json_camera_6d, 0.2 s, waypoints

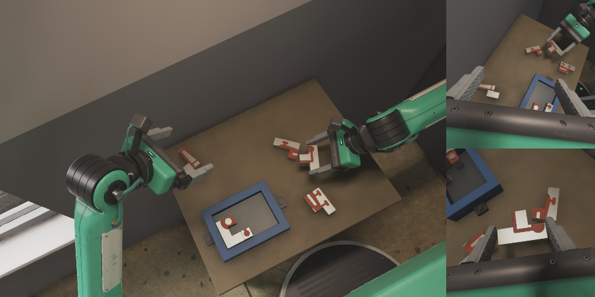R 239 23 930, -59 31 74, 0 -92 39, 75. L -75 4 703, 56 -23 80, 71 62 -33, 110. Camera 981, -10 -38 -92
{"right": {"position": [0.239, 0.023, 0.930], "rotation": [-0.807, -0.227, -0.544, -0.001, -0.922, 0.387], "gripper": 0.075}, "left": {"position": [-0.075, 0.004, 0.703], "rotation": [0.420, -0.752, -0.508, 0.715, 0.619, -0.326], "gripper": 0.110}}

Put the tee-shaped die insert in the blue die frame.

{"right": {"position": [0.200, 0.064, 0.916], "rotation": [-0.797, -0.140, -0.587, -0.132, -0.909, 0.396], "gripper": 0.063}, "left": {"position": [-0.075, 0.005, 0.703], "rotation": [0.420, -0.752, -0.508, 0.715, 0.619, -0.325], "gripper": 0.110}}
